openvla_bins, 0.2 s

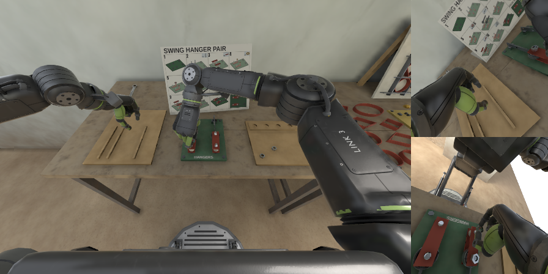R -49 18 510, -1 64 77, -29 74 -61, 5, tips 18 32 106, 18 60 108, 7 44 65, -10 42 57, -22 41 52. L -266 -55 503, 0 64 76, -26 74 -62, 22, tips 15 -21 124, 15 -72 125, 7 -44 74, -10 -40 66, -21 -39 59. Base. Head 0 50. Camera 463, 0 -64 -77

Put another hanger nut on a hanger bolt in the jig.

124 132 133 128 126 124 0 128 128 128 128 128 128 128 128 128 128 128 128 128 128 128 128 128 128 128 128 128 56 128 128 128 128 128 128 128 128 128 128 128 128 128 128 128 128 128 128 128 128
